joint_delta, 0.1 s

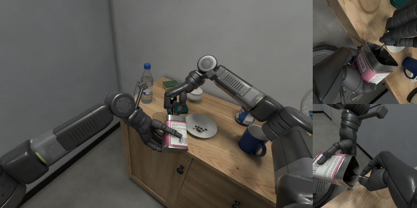R joints 71 64 -51 83 122 -88 -34, 463 -313 116, -35 27 -90, 50 86 7, 0, tips 17 35 124, 17 53 125, 6 44 69, -10 41 61, -21 40 55. L joints 82 -6 -75 73 98 -70 105, 375 -267 98, -69 -67 -25, -41 7 91, 67, tips 18 -7 125, 20 -89 125, 3 -88 125, -13 -88 122, -28 -85 109. Torso joints 204. Camera 140 -46 499, 67 -40 -63, -47 -88 6

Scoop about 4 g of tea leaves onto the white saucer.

R490505501510514500511500t501505500i500495499m500500501r500500500l500500500 L500500500500500500500485t500451486i500529496m501517497r500506500l500502501
